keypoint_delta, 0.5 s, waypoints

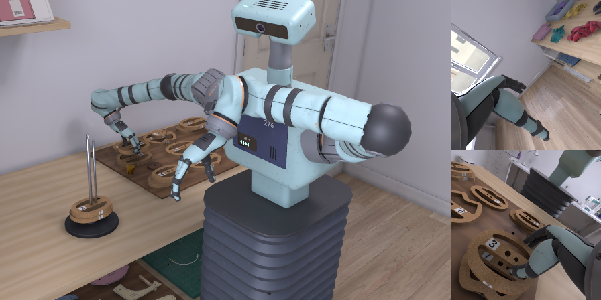R -294 835 1750, 18 97 19, 72 0 -70, 46, tips 13 10 104, 18 69 105, 3 67 105. L -30 512 914, 0 100 0, 70 0 71, 81, tips 13 10 103, 18 -89 104, 3 -90 105. Base. Camera 1668, 3 42 90, 100 -6 0

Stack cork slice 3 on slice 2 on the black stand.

R500496500510501489490501509t502522496i500485498m500492498 L500500500 B500500500
